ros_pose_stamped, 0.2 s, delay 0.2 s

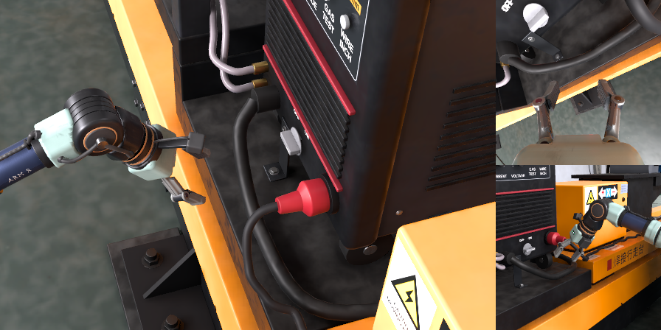R 537 -125 600, 63 -14 -77, -60 -72 -36, 67. Base. Camera 87 -861 1594, 40 53 -75, 81 -58 2
pose: {position: {x: 0.5371, y: -0.1248, z: 0.6001}, orientation: {x: -0.863, y: 0.372, z: -0.336, w: 0.064}}
gripper: {position: 0.0667}
base: {forward: 0.0000, left: 0.0000, turn_left: 0.000}

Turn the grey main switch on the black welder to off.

pose: {position: {x: 0.5783, y: -0.1285, z: 0.6016}, orientation: {x: -0.723, y: 0.484, z: -0.457, w: 0.182}}
gripper: {position: 0.0583}
